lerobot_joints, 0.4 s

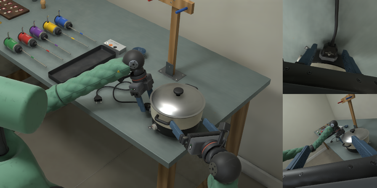R joints 26 28 5 136 -89 71 0, 594 -179 334, 36 93 -7, 90 -37 -21, 110. L joints 46 36 -33 101 -111 101 147, 814 215 47, 9 -34 -93, 97 25 0, 66. Torso joints 570. Camera -268 -816 1290, 56 55 -62, 72 -69 3
{"right_j1.pos": 26.4, "right_j2.pos": 28.1, "right_j3.pos": 5.2, "right_j4.pos": 136.1, "right_j5.pos": -89.0, "right_j6.pos": 71.3, "right_j7.pos": -0.2, "right_grip.pos": 100, "left_j1.pos": 45.9, "left_j2.pos": 35.5, "left_j3.pos": -33.1, "left_j4.pos": 100.7, "left_j5.pos": -111.1, "left_j6.pos": 101.3, "left_j7.pos": 147.0, "left_grip.pos": 60, "t1.pos": 569.6}

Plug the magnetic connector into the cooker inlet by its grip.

{"right_j1.pos": 26.5, "right_j2.pos": 28.2, "right_j3.pos": 5.2, "right_j4.pos": 136.1, "right_j5.pos": -89.0, "right_j6.pos": 71.3, "right_j7.pos": -0.1, "right_grip.pos": 100, "left_j1.pos": 46.8, "left_j2.pos": 36.6, "left_j3.pos": -32.4, "left_j4.pos": 101.3, "left_j5.pos": -109.6, "left_j6.pos": 102.3, "left_j7.pos": 147.3, "left_grip.pos": 60, "t1.pos": 569.1}
